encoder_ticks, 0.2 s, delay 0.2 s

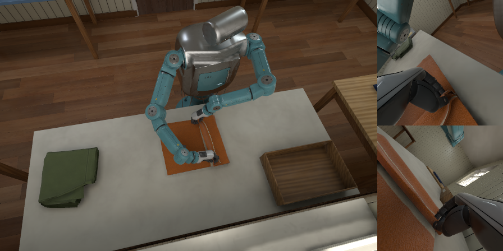R joints 70 37 -58 63 -58 61 91, 622 -167 31, 24 39 -89, 2 92 40, 2, tips 15 41 123, 21 59 125, 4 59 125. L joints 104 -6 -106 94 89 -45 5, 354 -158 31, 1 14 -99, 10 98 14, 5, tips 16 -38 123, 19 -58 125, 4 -58 125. Torso joints 217. Base. Camera 920 -438 1208, -42 16 -89, 30 95 3
2839,2474,1388,2764,1385,2738,3079,2,15,41,123,21,59,125,4,59,125,3232,1984,839,3118,3059,1540,2100,5,16,-38,123,19,-58,125,4,-58,125,217,0,0,2048

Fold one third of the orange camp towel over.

2837,2478,1391,2758,1389,2745,3069,22,15,29,124,21,63,125,4,64,125,3195,1979,870,3103,3028,1503,2096,22,15,-29,124,21,-65,125,4,-64,125,217,0,0,2048
